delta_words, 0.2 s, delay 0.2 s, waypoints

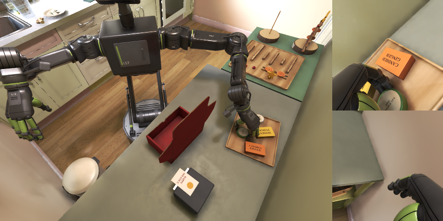R -456 479 307, 0 100 0, 13 0 -99, 96, tips 15 -12 123, 21 106 124, 4 106 125, -13 107 122, -28 104 102. L 345 729 385, 1 100 0, -72 0 69, 47, tips 15 -15 125, 24 -77 125, 6 -77 125, -10 -40 59, -21 -40 53. Base. Camera 1534, -4 81 59, 100 4 0

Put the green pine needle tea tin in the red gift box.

R right 0 tipaway 0 L right 3 up 24 tipaway 0 close 15t501488499i499506499m500506499r500499499l500499499 B500500500
